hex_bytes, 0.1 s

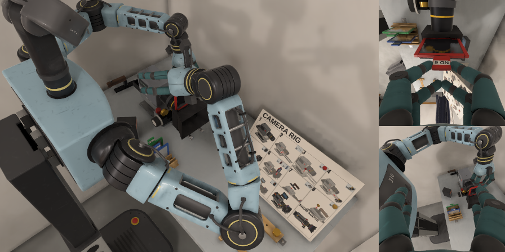R -58 526 576, -53 54 66, 84 22 50, 112, tips 19 -66 131, 19 66 131, -19 66 131, -19 -66 131. L -3 775 828, 18 96 -20, 75 0 66, 26, tips 18 21 131, 19 -22 131, -19 -6 127, -19 6 126. Base. Camera 1113, 0 78 62, 100 0 0

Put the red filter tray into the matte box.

800800800800800800000800800800800800800800800800800800800820802877800800800E74800800800800800800800800800800800800800800800
